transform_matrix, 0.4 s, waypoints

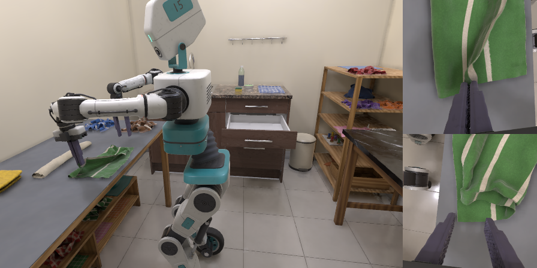R 436 -145 882, -7 0 -100, 100 -1 -7, 49. L 514 158 854, -14 -1 -99, -99 1 14, 3. Base. Camera -192 1058 1351, 14 -93 -35, -99 -15 -2
right matrix: 0.012 0.997 -0.071 0.436 1.000 -0.012 -0.003 -0.145 -0.004 -0.071 -0.997 0.882; gripper: 0.049
left matrix: -0.006 -0.991 -0.137 0.514 -1.000 0.008 -0.010 0.158 0.011 0.137 -0.991 0.854; gripper: 0.003
base: 0.000 0.000 0.000

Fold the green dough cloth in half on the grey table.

right matrix: 0.011 0.997 -0.075 0.437 1.000 -0.012 -0.007 -0.145 -0.008 -0.075 -0.997 0.882
left matrix: -0.007 -0.999 -0.033 0.553 -1.000 0.007 -0.009 0.157 0.009 0.033 -0.999 0.870; gripper: 0.023
